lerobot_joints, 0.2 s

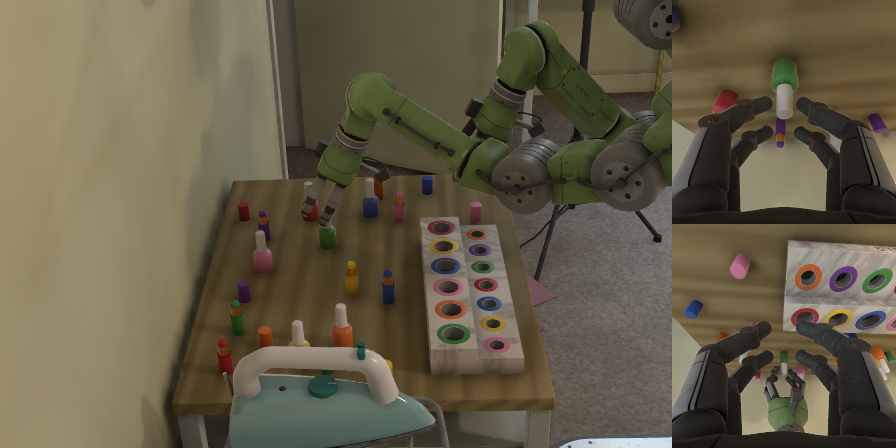R joints -9 -47 71 114 117 149 32, 395 -159 139, 42 3 -91, -8 100 0, 24, tips 18 -20 147, 18 20 147, -18 20 147, -18 -20 147. L joints -34 44 14 52 137 105 80, 664 -147 78, 42 -7 -91, 18 98 0, 24, tips 18 20 147, 18 -20 147, -18 -20 147, -18 20 147. Torso joints 650. Base. Camera 530 1343 946, 6 -85 -52, -100 -4 -5
{"right_j1.pos": -9.1, "right_j2.pos": -47.0, "right_j3.pos": 71.2, "right_j4.pos": 114.1, "right_j5.pos": 116.5, "right_j6.pos": 149.0, "right_j7.pos": 32.1, "right_grip.pos": 19, "right_thumb_x.pos": 18.4, "right_thumb_y.pos": -20.1, "right_thumb_z.pos": 146.7, "right_index_x.pos": 18.4, "right_index_y.pos": 20.4, "right_index_z.pos": 146.6, "right_middle_x.pos": -18.4, "right_middle_y.pos": 20.4, "right_middle_z.pos": 146.6, "right_ring_x.pos": -18.4, "right_ring_y.pos": -20.4, "right_ring_z.pos": 146.6, "left_j1.pos": -34.3, "left_j2.pos": 43.8, "left_j3.pos": 14.2, "left_j4.pos": 51.9, "left_j5.pos": 136.8, "left_j6.pos": 104.9, "left_j7.pos": 79.5, "left_grip.pos": 19, "left_thumb_x.pos": 18.4, "left_thumb_y.pos": 19.8, "left_thumb_z.pos": 146.8, "left_index_x.pos": 18.4, "left_index_y.pos": -19.9, "left_index_z.pos": 146.6, "left_middle_x.pos": -18.4, "left_middle_y.pos": -19.8, "left_middle_z.pos": 146.6, "left_ring_x.pos": -18.4, "left_ring_y.pos": 19.8, "left_ring_z.pos": 146.7, "t1.pos": 650.3, "forward.pos": 0.0, "left.pos": 0.0, "turn_left.pos": 0.0}

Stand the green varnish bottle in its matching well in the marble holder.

{"right_j1.pos": -9.1, "right_j2.pos": -47.0, "right_j3.pos": 71.2, "right_j4.pos": 114.1, "right_j5.pos": 116.6, "right_j6.pos": 149.0, "right_j7.pos": 32.1, "right_grip.pos": 19, "right_thumb_x.pos": 18.4, "right_thumb_y.pos": -20.0, "right_thumb_z.pos": 146.8, "right_index_x.pos": 18.4, "right_index_y.pos": 19.8, "right_index_z.pos": 146.8, "right_middle_x.pos": -18.4, "right_middle_y.pos": 19.8, "right_middle_z.pos": 146.8, "right_ring_x.pos": -18.4, "right_ring_y.pos": -19.8, "right_ring_z.pos": 146.8, "left_j1.pos": -34.3, "left_j2.pos": 43.9, "left_j3.pos": 14.0, "left_j4.pos": 51.8, "left_j5.pos": 136.9, "left_j6.pos": 104.7, "left_j7.pos": 79.7, "left_grip.pos": 11, "left_thumb_x.pos": 18.4, "left_thumb_y.pos": 15.2, "left_thumb_z.pos": 146.8, "left_index_x.pos": 18.4, "left_index_y.pos": -15.1, "left_index_z.pos": 146.6, "left_middle_x.pos": -18.4, "left_middle_y.pos": -15.1, "left_middle_z.pos": 146.6, "left_ring_x.pos": -18.4, "left_ring_y.pos": 15.1, "left_ring_z.pos": 146.6, "t1.pos": 650.3, "forward.pos": -0.1, "left.pos": 0.2, "turn_left.pos": 0.0}
